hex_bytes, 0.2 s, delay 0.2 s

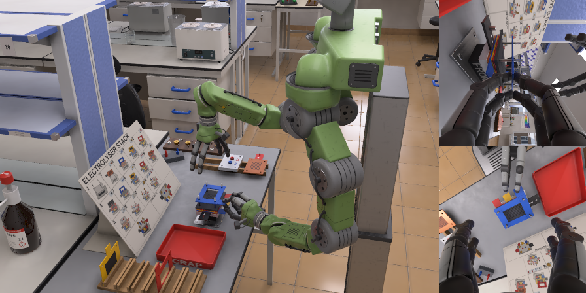R -63 840 1451, 0 100 0, -66 0 -75, 126, tips 18 -74 147, 18 74 147, -18 73 147, -18 -74 147. L -1 982 1400, -67 0 74, 2 -100 2, 0, tips 19 6 146, 18 -6 146, -18 -4 146, -18 5 145. Base. Camera 1076, -2 48 88, 100 4 0

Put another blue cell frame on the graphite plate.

8008008008008008000008008008008008008008008008008008008007FD7C6801800800800FFF800800800800800800800800800800800800800800800
